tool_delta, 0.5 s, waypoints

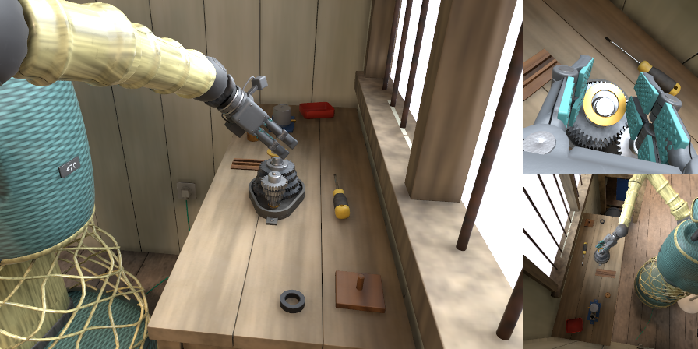R 42 383 845, 66 70 28, 39 0 -92, 48. Camera 521, 0 49 87, 100 0 0

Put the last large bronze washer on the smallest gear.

R483500515500500500490
